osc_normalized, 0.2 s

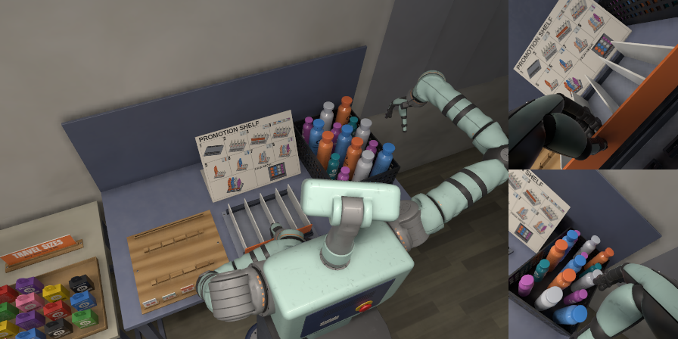R 396 -483 436, -24 8 -97, 97 -8 -24, 81, tips 13 -10 103, 18 89 104, 3 90 105. L 305 -8 92, 7 7 -100, -100 0 -7, 0, tips 12 -33 104, 20 -46 105, 5 -45 105. Base. Camera -278 297 1348, 58 -22 -79, -37 -93 -1

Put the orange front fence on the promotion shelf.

[0.000, 0.000, 0.000, 0.000, 0.000, 0.000, -1.00, 0.000, 0.000, 0.000, 0.000, 0.000, 0.000, 0.000, 0.000, 0.000, 0.024, -0.008, -0.057, 0.001, 0.011, -0.045, 1.00, 0.000, 0.000, 0.000, 0.000, 0.000, 0.000, 0.000, 0.000, 0.000, 0.000, 0.000, 0.000]
